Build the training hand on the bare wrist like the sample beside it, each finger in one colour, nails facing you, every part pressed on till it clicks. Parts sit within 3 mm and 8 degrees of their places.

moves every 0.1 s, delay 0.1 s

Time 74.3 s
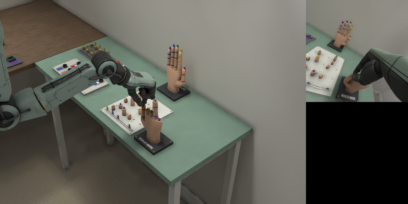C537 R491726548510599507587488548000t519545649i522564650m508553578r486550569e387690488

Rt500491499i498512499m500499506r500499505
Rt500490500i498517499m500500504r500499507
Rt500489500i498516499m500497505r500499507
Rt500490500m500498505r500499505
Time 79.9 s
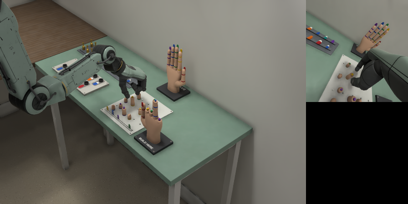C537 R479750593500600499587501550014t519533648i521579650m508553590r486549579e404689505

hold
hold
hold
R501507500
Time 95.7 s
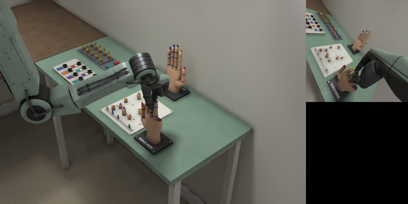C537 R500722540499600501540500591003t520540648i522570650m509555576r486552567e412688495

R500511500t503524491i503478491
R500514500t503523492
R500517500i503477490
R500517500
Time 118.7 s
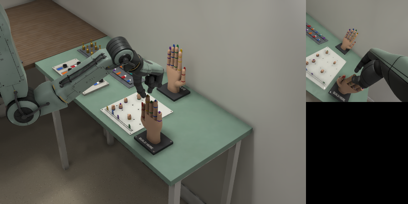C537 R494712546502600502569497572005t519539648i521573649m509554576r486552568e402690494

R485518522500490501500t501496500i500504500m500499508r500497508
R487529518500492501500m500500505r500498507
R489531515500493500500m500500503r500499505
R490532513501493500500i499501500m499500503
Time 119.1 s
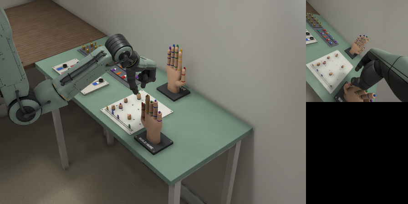C537 R487719556500600501556499583013t519533648i521579650m509552584r487548577e400690494

R491533513501493500500
R491533513500493500500m500500503r500500501
R491533513500492500500m500500503
R491533512500492500500
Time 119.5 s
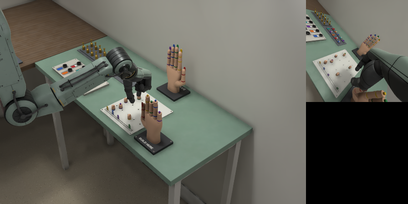C537 R484731562500600501548499588013t519533648i520580650m508552586r487548579e398690494

R490532513500492500500m500501502
R490532513500492500500
R491531513500493500500
R493526511501494500500
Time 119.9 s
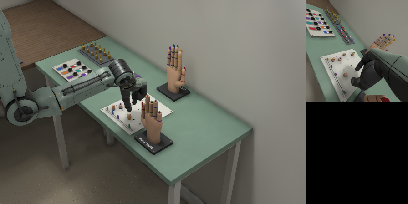C537 R479748568500600500535500594014t519533648i520580650m508552589r487548580e399690495

R494520507501495500500
R496510504
R499503501
hold
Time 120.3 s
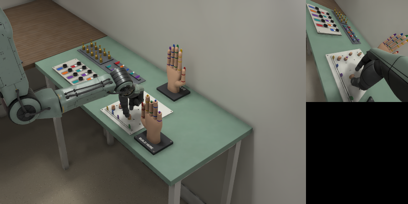C537 R477755571500600500530500595014t519533648i520580650m508552589r487548580e400690495

hold
hold
R500506500
R500512499
R500514499
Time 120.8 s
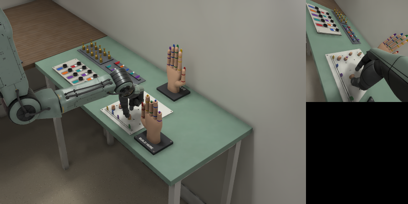C537 R477757571500600500530500595014t519533648i520580650m508552589r487548580e400690495

R500512499500501499500
R500507500
hold
R500500500
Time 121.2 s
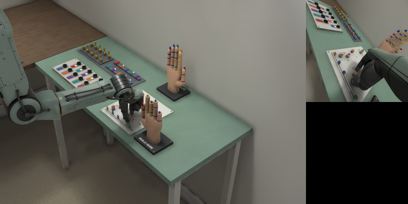C537 R477761571500600500531499595014t519533648i520580650m508552589r487548580e400690495

hold
Rt500501500
Rt500504500i500496500
hold
Rt500504500i501496500
Rt500503500i501496500
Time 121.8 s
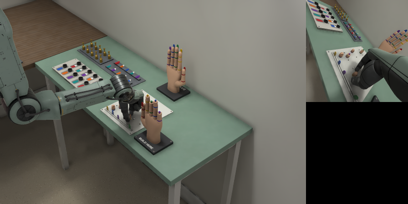C537 R477761571500600500531499595008t520537648i521576650m508552589r487548580e400690495

Rt500503500i501496500
Rt500503500i500496500
Rt500503500i500496500
Rt500503500i500496500
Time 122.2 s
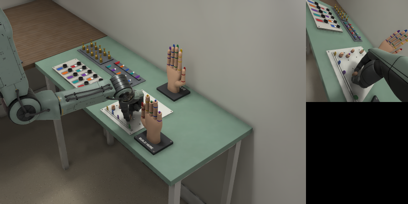C537 R477761571500600500531499595003t520540649i521572650m508552589r487548580e400690495

Rt500502499i500498499
Rt501506498i501495498m500500497r500500497
Rt501508497i501493497m500500496r500500496
hold
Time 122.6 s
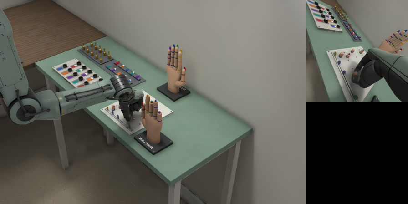C537 R477761571500600500531499595001t520541648i521571650m508553587r487548577e400690495

R500496500t500507498i501493498m500500496r500500496
R501491499500502500500m500500496
R503483496500510500500m500500496r500500497
R505475492500520500500m500500496r500501497
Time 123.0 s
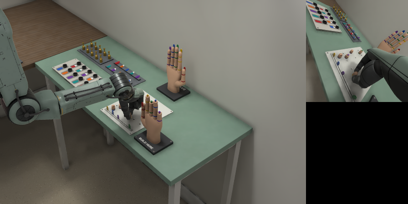C537 R477758570500600501534499594001t519541648i521571650m508553583r487548573e399690495

R507469489501526500500
R508467488501528500500m500500496r500501497
R508467489500528499500
R508467489500528499500m500501497r500501497
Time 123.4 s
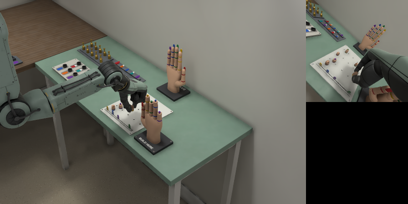C537 R481743565501600502571498570001t519541648i521571650m508553578r487550570e392690490

R509467489500528499500
R508467488500529499500
R508466488500529499500t501507499r500502499
R508466489500529499500
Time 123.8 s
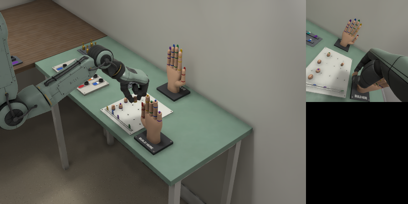C537 R484730560503600502592497539002t519541648i521571650m508554576r487550568e391690489

R509465488499528499500
R510464487499528499500
R511467486499529500500
R512472485499529500500
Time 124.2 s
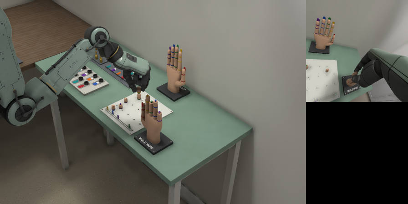C537 R489713554505600501599495490002t519541648i521571650m508554576r487552567e398690496

R513481484498528500500
R513491483498526500500
R512501485498525500500
R510509487499523500500
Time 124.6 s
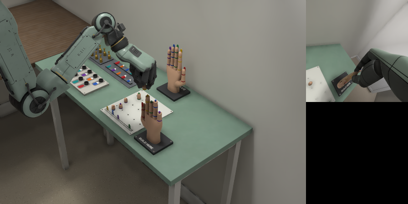C537 R494708546506600498587494452002t519541648i521571650m508554576r487552567e406689504

R506508493499514500500
hold
hold
R499500500
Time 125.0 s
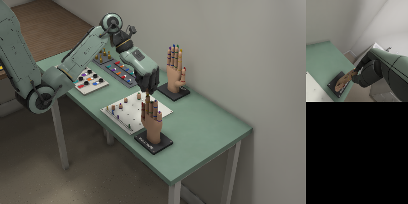C537 R496710545505600496581494441002t519541648i521571650m508554576r487552567e408688506

hold
hold
hold
R500501499500499499500
R500503499
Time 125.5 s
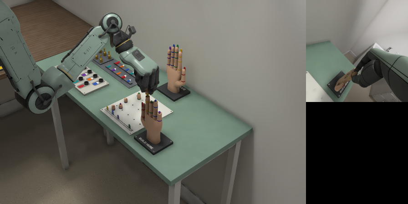C537 R496710544505600496581493442002t519541648i521571650m508554576r487552567e408688506

R500505500
R500505500
R500504500
R500503500
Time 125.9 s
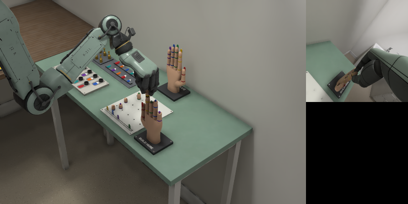C537 R496712544506600496581493442002t519541648i521571650m508554576r487552567e407688505

R500503500
Rt502507498
hold
hold
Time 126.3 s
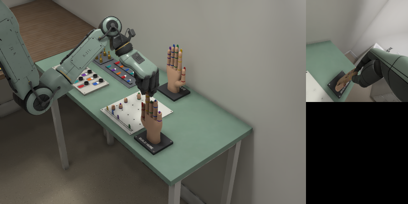C537 R496713544506600496581493442002t519541648i521571650m508554576r487552567e407688505

Rt501503499i501496499
Rt499500500i500499500
Rt500499500i500501500
Rt500499500
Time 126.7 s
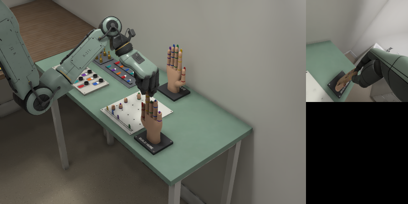C537 R496713544506600496581493442003t519541648i521572650m508554576r487552567e407689505

Rt500499500i500501500
Rt500499500i500501500
Rt500495500i499505500m500500501r500500501
Rt500491500i498509500m500501504r500498505
Rt500489500i498512500m500499505r500496508
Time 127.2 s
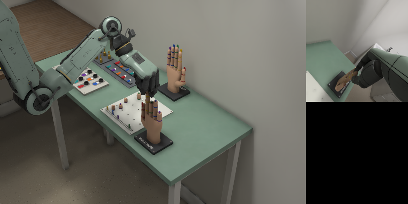C537 R496713544506600496581493442006t519538648i521574650m508554576r487552567e407689505

Rt500490500i499510500m500498509r500497508
Rm500499505r500499506
Rm499502504r500500505
Rm499500503
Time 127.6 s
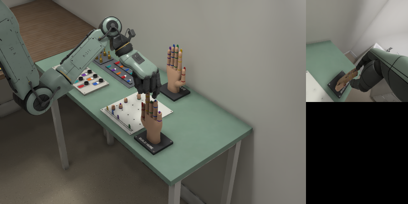C537 R496713544506600496581493442024t519526648i520587650m508552585r487548576e407689505

Rm500499504
Rm500499504
Rm500500502
hold
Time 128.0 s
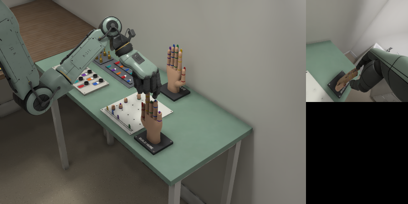C537 R496713544506600496581493442026t519525648i520588650m508552589r487548580e407689505

hold
R499501502500496501500
R499502504501492502500
R498503504501490502500
R498503504501490502500
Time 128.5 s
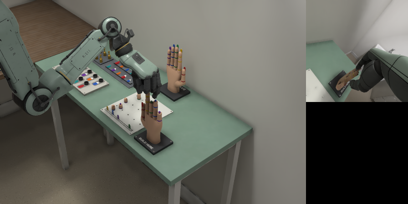C537 R495713545505600497585494447026t519525648i520588650m508552589r487548580e406689504

R499503504502490502500
R499503504502490502500
R498503504501490502500
R498503504501491502500
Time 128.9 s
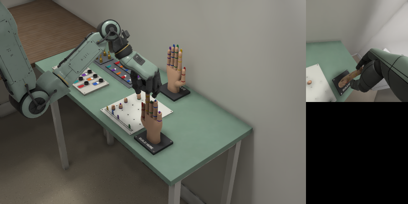C537 R494715547501600500593499463026t519525648i520588650m508552589r487548580e404689501

R499503503501494501500
R500505501
R500506499
R499507499
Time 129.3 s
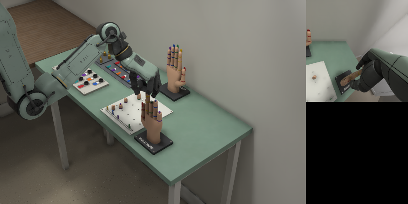C537 R494717549500600501595500470026t519525648i520588650m508552589r487548580e403689500

R499508499
R499511499
R498514500m500500503
R498516500m500501504
